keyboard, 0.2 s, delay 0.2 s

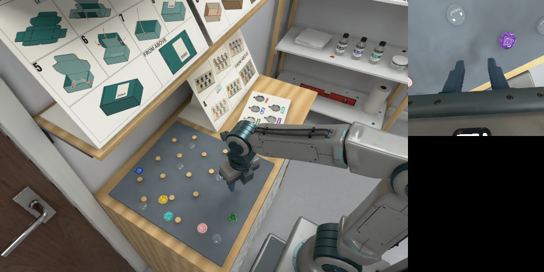R 80 708 407, 0 100 0, 85 0 52, 37. Base. Camera 763, -3 76 65, 100 4 0

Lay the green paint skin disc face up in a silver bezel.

> a6 f5 s28 q2
